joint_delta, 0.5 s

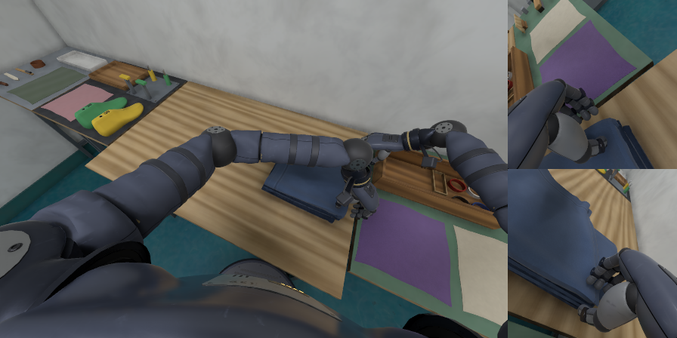R joints 55 51 -57 71 110 -67 -69, 583 -288 78, 3 13 -99, 29 95 13, 32, tips 15 24 124, 21 70 125, 4 70 125, -12 71 121, -28 73 109. L joints 68 -9 -87 78 79 -65 -23, 374 -222 78, 4 13 -99, 29 95 14, 33, tips 15 -23 124, 20 -71 125, 4 -71 125, -13 -71 122, -28 -73 109. Torso joints 700. Base. Head 12 56. Camera 119 15 599, 55 12 -83, 21 -98 0

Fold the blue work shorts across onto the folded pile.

R500498500500499502502501t500500500i500500500m501501500r500500500l500500500 L500501500501500500501499t500500500i500500500m500500500r501501500l500500500 B500500500
